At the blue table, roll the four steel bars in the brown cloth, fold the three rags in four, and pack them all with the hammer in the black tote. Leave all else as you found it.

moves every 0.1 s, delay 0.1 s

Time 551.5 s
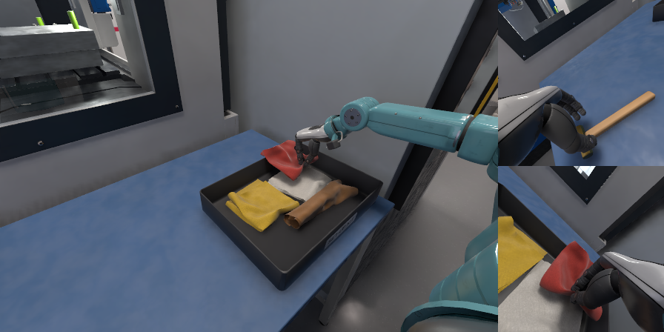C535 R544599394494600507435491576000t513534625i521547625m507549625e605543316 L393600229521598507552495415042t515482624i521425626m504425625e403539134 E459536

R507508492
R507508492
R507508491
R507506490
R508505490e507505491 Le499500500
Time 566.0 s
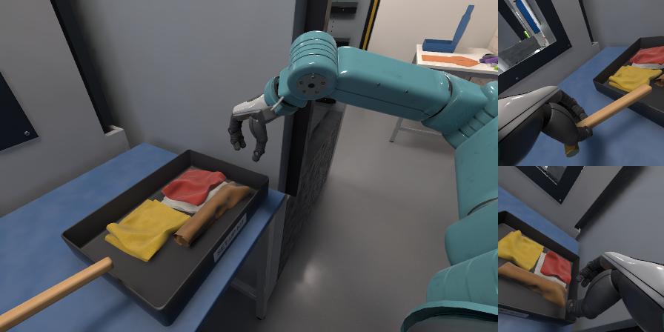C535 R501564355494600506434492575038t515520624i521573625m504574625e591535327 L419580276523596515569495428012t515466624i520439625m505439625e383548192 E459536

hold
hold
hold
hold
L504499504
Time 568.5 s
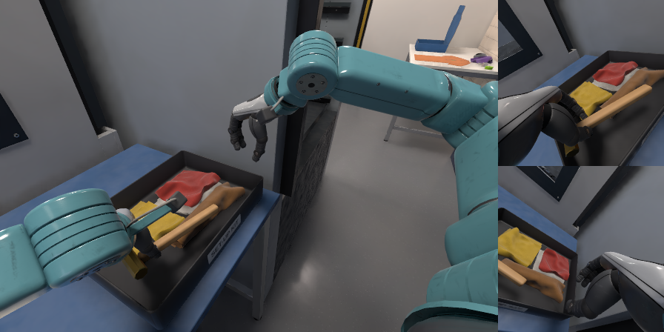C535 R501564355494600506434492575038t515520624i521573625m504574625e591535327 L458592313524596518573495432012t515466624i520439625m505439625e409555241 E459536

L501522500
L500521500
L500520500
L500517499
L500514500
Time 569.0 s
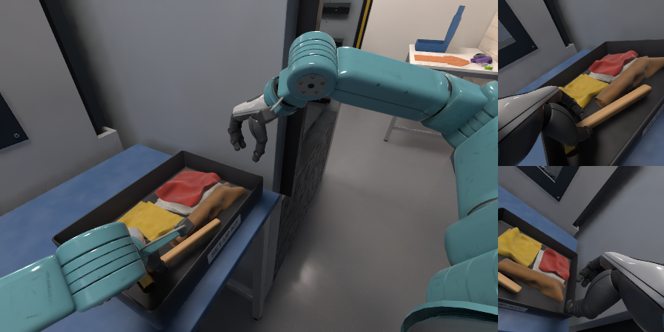C535 R501564356494600506435492575038t515520624i521573625m504574625e591535327 L458604313524595518573495432012t515466624i520439625m505439625e409560240 E459536

L500510500
L500507500
L500503500
hold
hold
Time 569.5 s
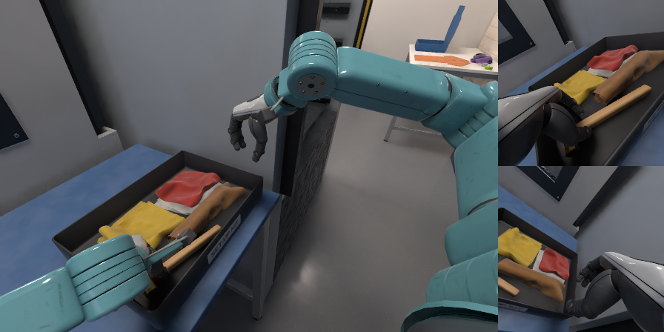C535 R501564356494600506435492575038t515520624i521573625m504574625e591535327 L458607314524595518573495432012t515466624i520439625m505439625e410562239 E459536

L500500500
L500502500500499500500
L500503499
L500503499
L500502500
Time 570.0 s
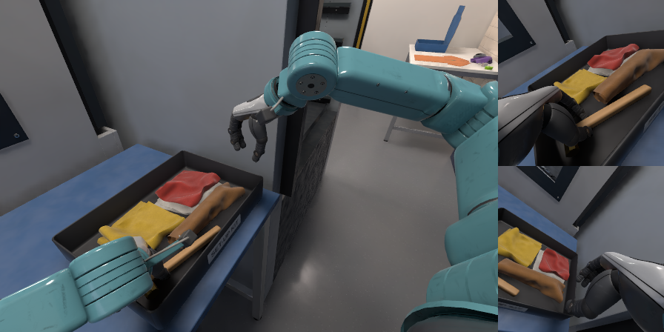C535 R501564356494600506435492575038t515520624i521573625m504574625e591535327 L458609313523596518574495432012t515466624i520439625m505439625e410563239 E459536

L499502500
L500503500
L500503500
L500503500
L500503500
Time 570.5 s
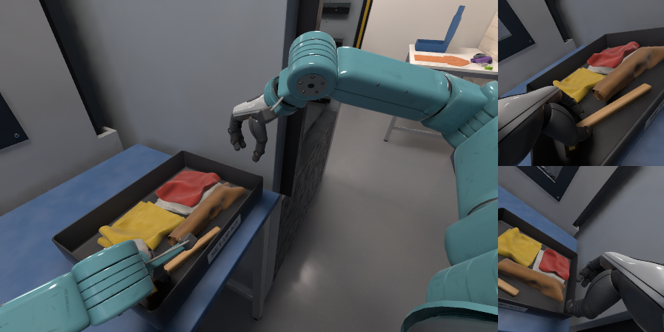C535 R501564356494600506434492575038t515520624i521573625m504574625e591535327 L458610314524595518573495432012t515466624i520439625m505439625e410564239 E459536

hold
L500499500
hold
hold
hold
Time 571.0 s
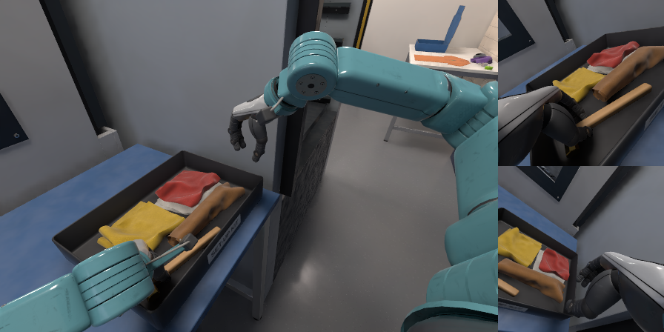C535 R501564356494600506434492575038t515520624i521573625m504574625e591535327 L458610314523596518574495432012t515466624i521439625m505439625e410564239 E459536

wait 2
Lt503474489i500517493m500509496
L499500499t502487496i500508498m500504499
Lt500501500i499500500m501500500
Li499499500m500499500
Lt500501500i499498500m500498500
Lt500501500i500498500m500498500
Lt500502500i500497500m500497500
Lt500509500i500493500m500492500
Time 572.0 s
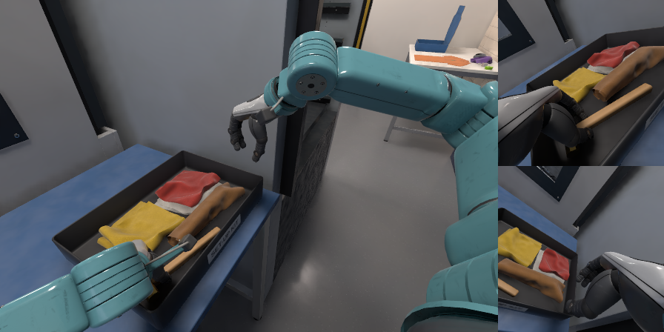C535 R501564356494600506434492575038t515520624i521573625m504574625e591535327 L458610313524595518574495432018t516469624i520437626m505436625e410564239 E459536

Lt500508500i501494500
Lt500505500m499494500
Lm499496501
hold
hold
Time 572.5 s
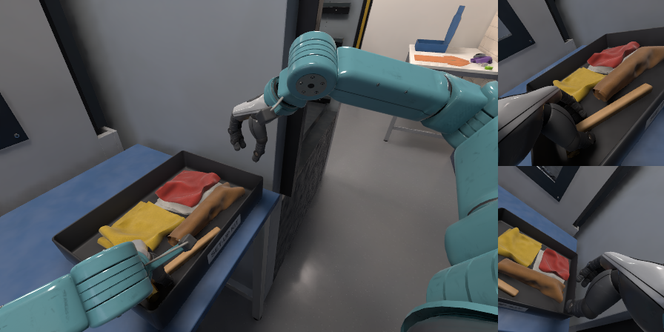C535 R501564356494600506434492575038t515520624i521573625m504574625e591535327 L458610313523595518574495432033t515477624i521430626m504429625e410564239 E459536

L500501500
hold
Lm500498501
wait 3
Lm500497501
hold
hold
L500499501
L500496501
L500492501
L501488500m500502500
L500485500m500503499
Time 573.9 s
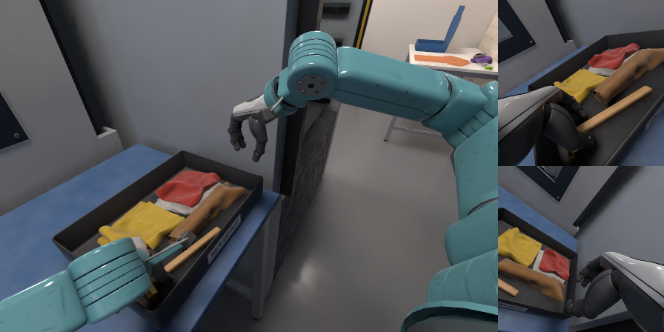C535 R501564356494600506434492575038t515520624i521573625m504574625e591535327 L458607314524595518574495432034t515477624i521430626m504426626e410563239 E459536

L500483501
L499480501
L499477500m500501500
L497475499e497484502
L496473498499500500500
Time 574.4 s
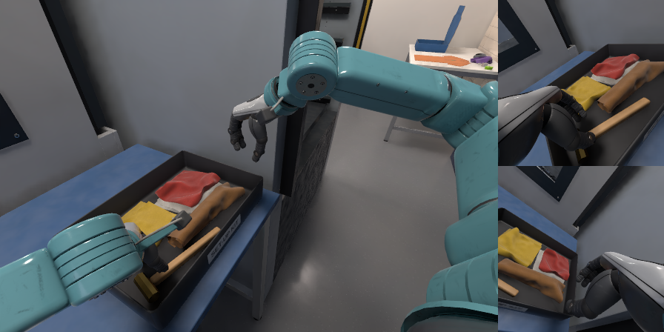C535 R501564356494600506434492575038t515520624i521573625m504574625e591535327 L457595314524595518574495432032t515477624i521430626m504430625e409557240 E459536

L492472494
L489474490500501501500
L484478484500502501500
L481481480499502501500
L476485474499502502500e478490476
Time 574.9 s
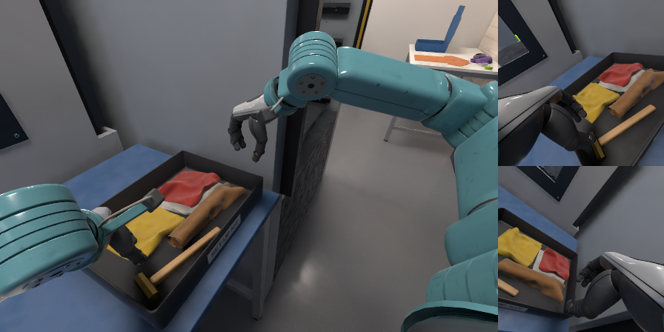C535 R501564356494600506434492575038t515520624i521573625m504574625e591535327 L451583307523596517572495431032t515477624i521430626m504430625e402551235 E459536

L473488471499502502500e475491470
L472489469499503502500
L471490468499503502500
L471490468499503502500
L471490468499503502500
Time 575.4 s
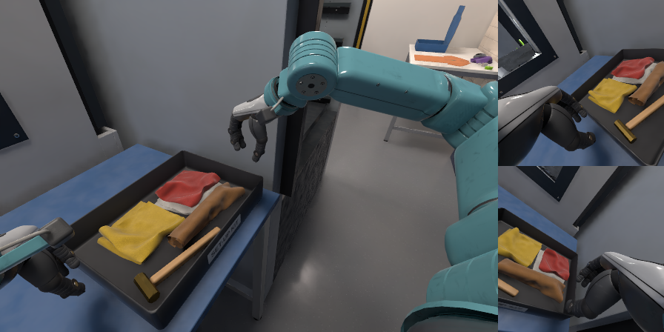C535 R501564356494600506434492575038t515520624i521573625m504574625e591535327 L435577291520597516569498428032t515477624i521430626m504430625e390548217 E459536

L471490468499503502500
L471490468499503502500e486492454
L472490468
L472490468499502502500
L475492472499503502500
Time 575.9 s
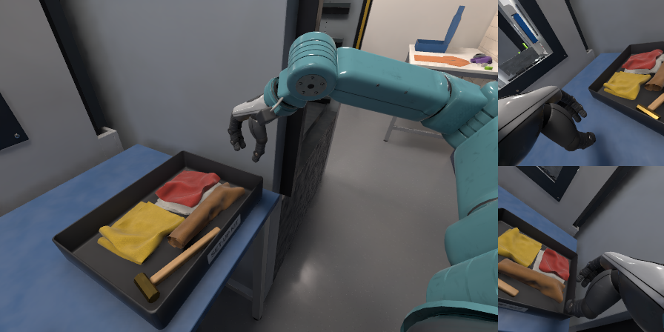C535 R501564356494600506434492575038t515520624i521573625m504574625e591535327 L420572274517598514565500424032t515477624i521430626m504430625e383545193 E459536

L479493477
L485495483499501501500
L489496488499501501500
L494498494
hold
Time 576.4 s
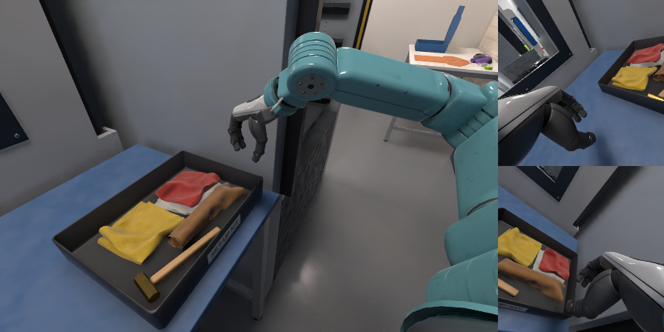C535 R501564356494600506435492575038t515520624i521573625m504574625e591535327 L412570265516598513563500423032t515477624i521430626m504430625e383544180 E459536

hold
hold
hold
hold
hold
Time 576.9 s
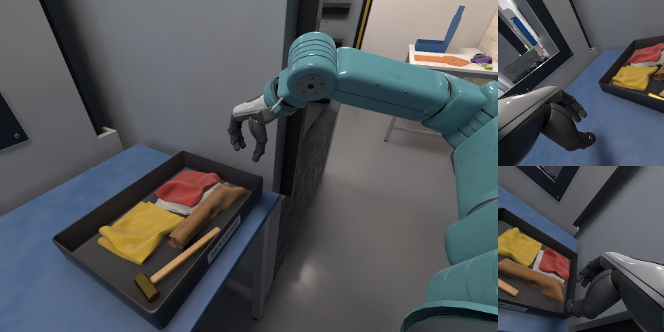C535 R501564356494600506435492575038t515520624i521573625m504574625e591535327 L412570265516598513563500423032t515477624i521430626m504430625e383544180 E459536

hold
hold
hold
hold
hold
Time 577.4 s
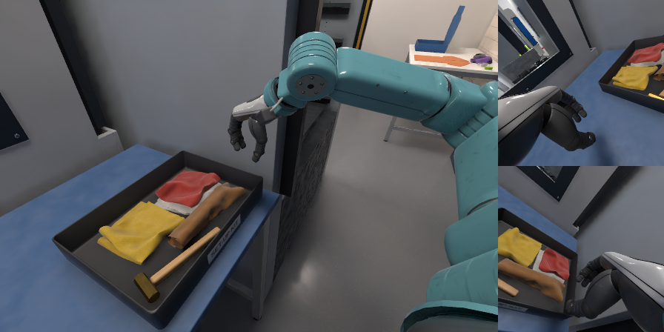C535 R501564356494600506434492575038t515520624i521573625m504574625e591535327 L412570265516598513563500423032t515477624i521430626m504430625e383544180 E459536

done
